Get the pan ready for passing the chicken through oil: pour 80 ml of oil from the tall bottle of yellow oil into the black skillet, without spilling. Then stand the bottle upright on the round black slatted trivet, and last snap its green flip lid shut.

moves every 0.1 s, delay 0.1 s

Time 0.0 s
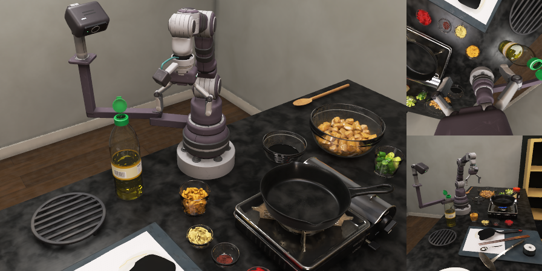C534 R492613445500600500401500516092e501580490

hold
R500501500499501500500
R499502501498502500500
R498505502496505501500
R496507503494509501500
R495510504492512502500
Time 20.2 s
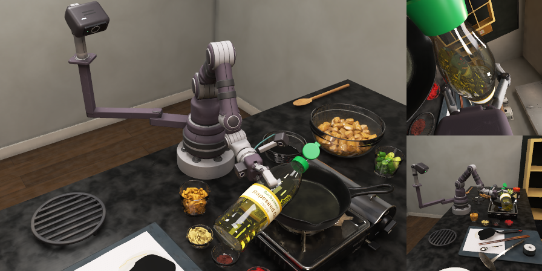C534 R536637406534509406485402485072e511591472

R503499504511500488500
R505498505513500486500
R504497505515501484500
R502496505516502484500
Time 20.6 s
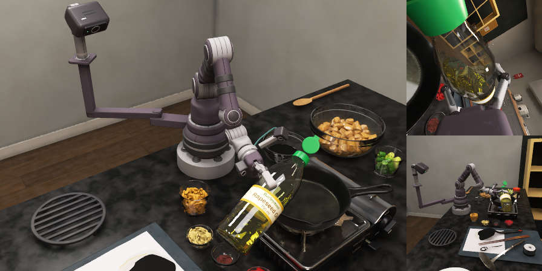C534 R537637408536517408471409472072e509588474

R496494503515504483500
R490493501514506484500
R484491498514508484500
R480489497513510484500
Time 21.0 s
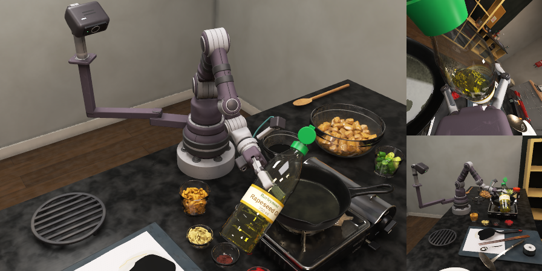C534 R536636409536527411452423458072e507585479

R478488496512511483500
R477487496512511483500
R478487496511511483500
R479486496511511483500
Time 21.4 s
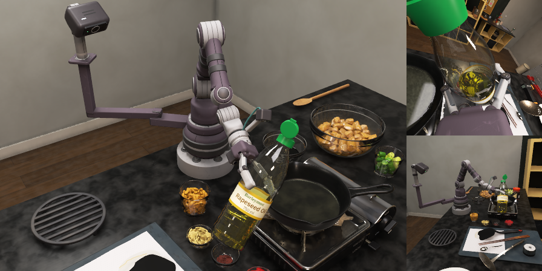C534 R529632407531535412433442454072e505583483

R479486497510511482500
R478485496509511482500
R474487496508512482500
R468490496507514483500
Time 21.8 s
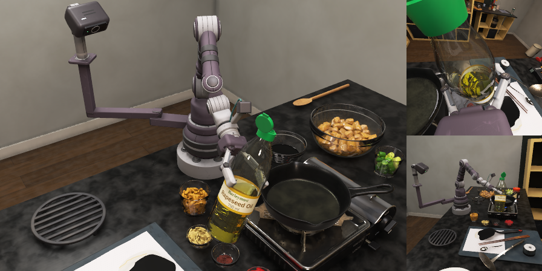C534 R521627406528540412417464457072e503581486

R459495496506517485500
R452499496505519487500
R446503497504520488500
R443505498502521489500
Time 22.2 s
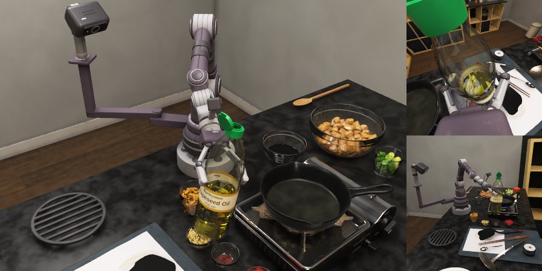C534 R508626405518542411405482473072e501581487

R441505500501522489500
R440504502501522490500
R437504506501523492500
R434503510500523494500
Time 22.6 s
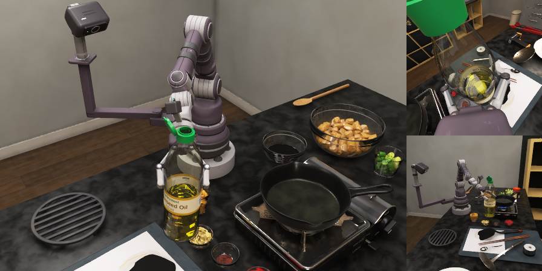C534 R488628404501542409400496497072e497582485

R433501515500523497500
R432500519500523498500
R433500523500523499500
R434500526500523500500
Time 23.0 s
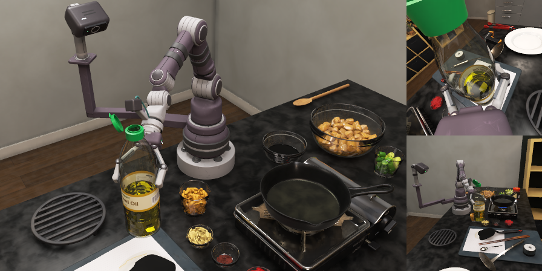C534 R465628409479543412403500523072e494583486

R436502529500522500500
R438505532500522500500
R441511536500522500500
R444515539500522500500
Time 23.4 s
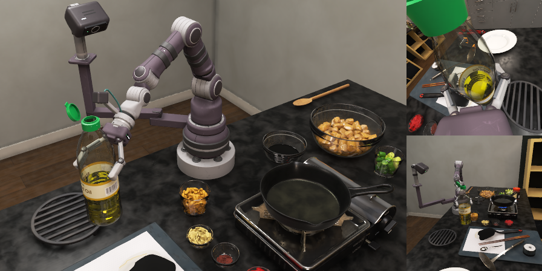C534 R444630419457543420412500547072e490584485

R447518541501521500500
R450520542501520500500
R457524539501518500500
R466529533501515500500
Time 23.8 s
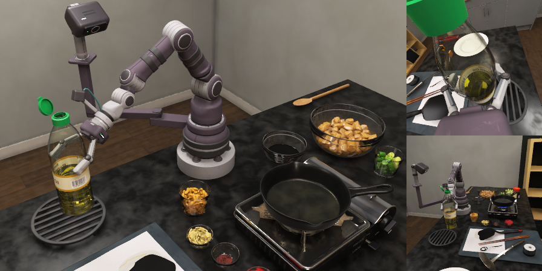C534 R425636432439543433426500567072e484587484

R478532522500510500500
R489532513
R496528505
R500522502
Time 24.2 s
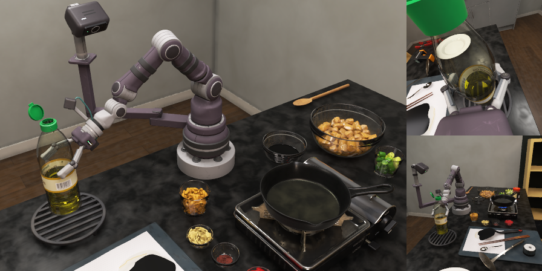C534 R418646439432542440434500575072e479592481

R500516500
R501511500
R500507500
hold
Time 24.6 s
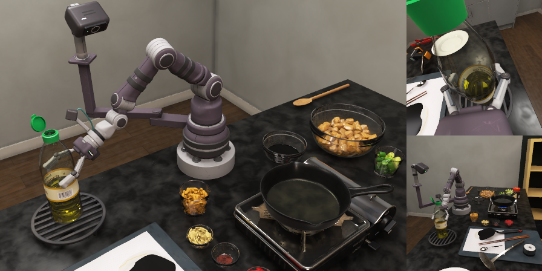C534 R418652439432543440434500575072e477595479

hold
hold
R500502500501500499520
hold
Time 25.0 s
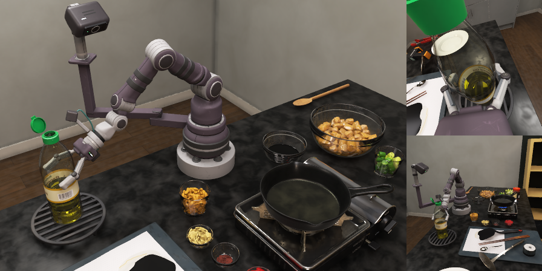C534 R418652439432543440434500575072e477595479

hold
R501501501
hold
hold
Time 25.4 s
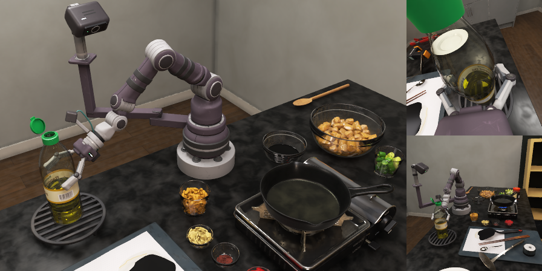C534 R418653439433544441434500575090e477595479

hold
R502497502
R506493505500500500497
R513486511
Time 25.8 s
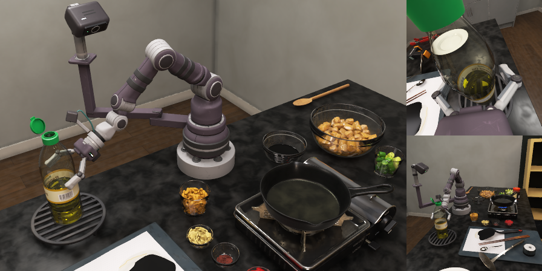C534 R418652440433544441434500575092e478594480

R520477517500500500471
R525466521
R526456523501500498460
R521447522502499496460
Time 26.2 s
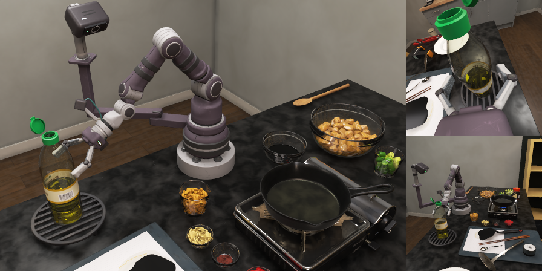C534 R425644445432544441434499575077e486585487

R511442521504499494460
R492444519505499494460
R474449517506499493460
R459461511506500494460
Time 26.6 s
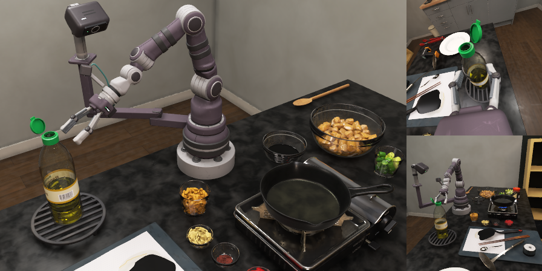C534 R427625452436551442433500574040e494579498

R453473504505500495464
R455487495
R461496488502500499500
R471501486
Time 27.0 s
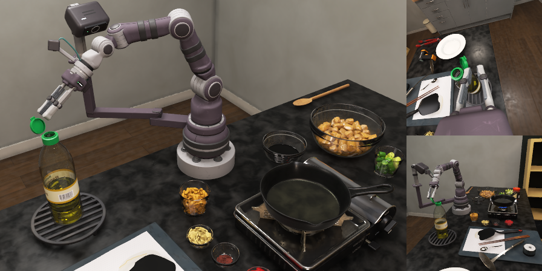C534 R412617453439557445433500574004e483584492

R481502488
R489501493
R495500496
hold
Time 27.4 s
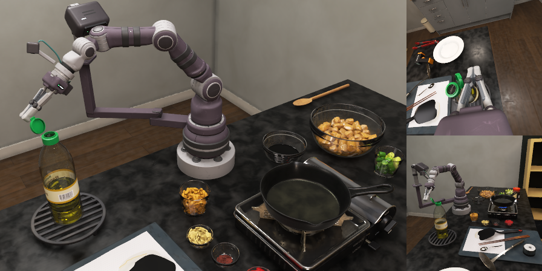C534 R405617449439558445433500574000e478588490

hold
hold
R504500498
R508499495
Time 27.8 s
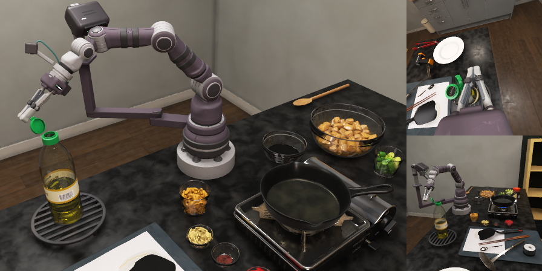C534 R405617449439557445433500574000e478588490

R516497491
R523496487
R529497485
R531499484
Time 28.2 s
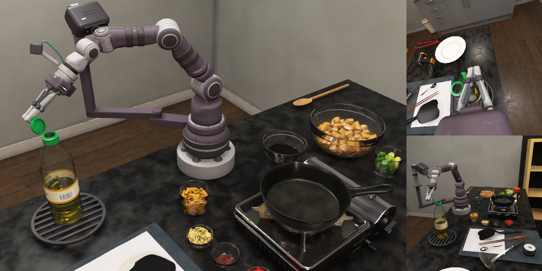C534 R411616446439557445433500574000e484585490

R528502486
R524506488
R518509492
R513510495
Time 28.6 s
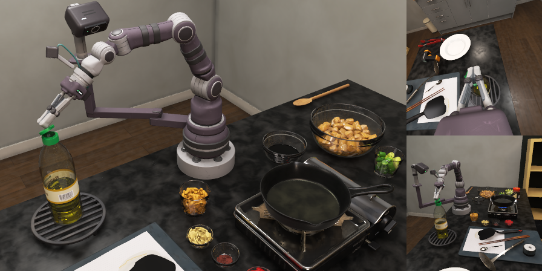C534 R421617441439557445433500574000e490582490

R507510497
R503509499
R502509500
R502511500
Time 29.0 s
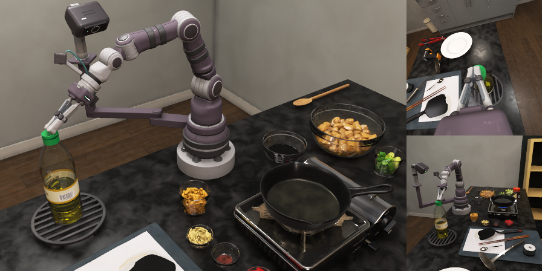C534 R422619441438556445433500574000e491582491

R501511500
hold
hold
hold
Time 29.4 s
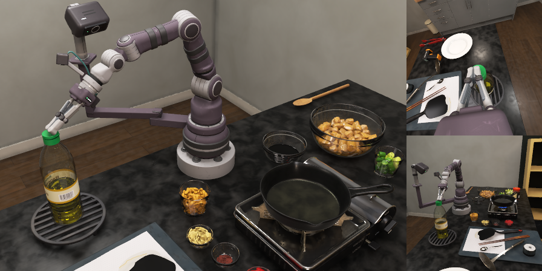C534 R423619441438555444433500574000e491582491

hold
R501505500502499497504
R502499502502499497525
R506490506
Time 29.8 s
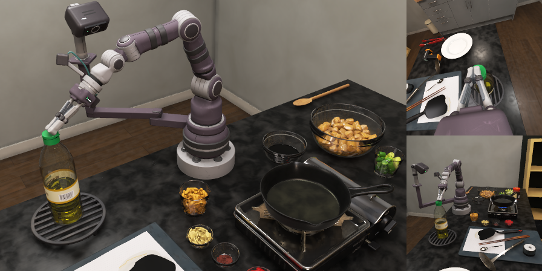C534 R423619441439556444433500574000e491581491

R511481512501500499540
R516476518500500500540
R519477521500500500540
R517483519500500499540
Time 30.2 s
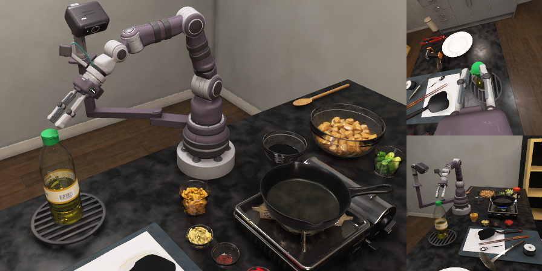C534 R427614445439557445433500574032e496579497

R514489514500500499540
R508495508500500500540
R504498504500500500538
hold
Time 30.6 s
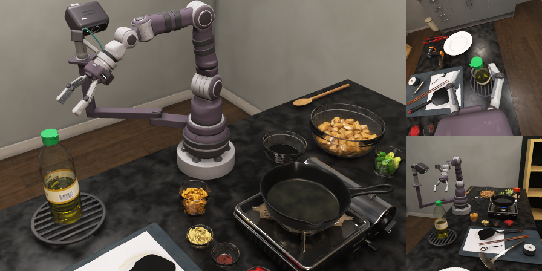C534 R431610449440557445432500574067e499578502

hold
hold
hold
hold
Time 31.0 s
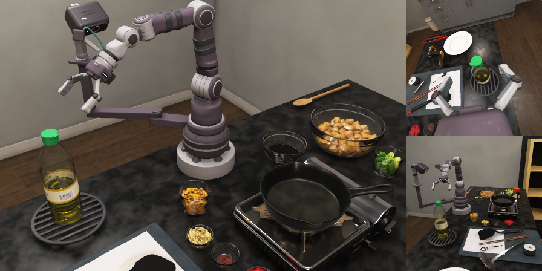C534 R431610450440557445433500574092e499578502

hold
hold
hold
hold
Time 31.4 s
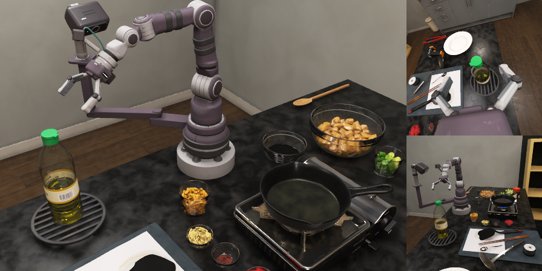C534 R431610450440557445433500574092e499578502

hold
hold
hold
hold
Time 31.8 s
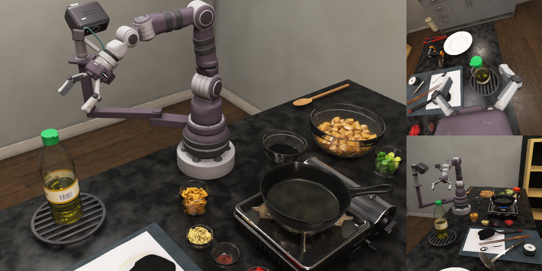C534 R431610450440557445433500574092e499578502

hold
hold
hold
hold
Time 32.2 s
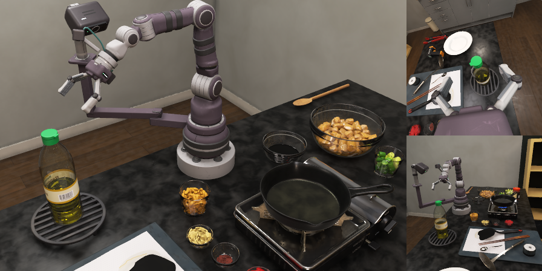C534 R431610450440557445433500574092e499578502

done
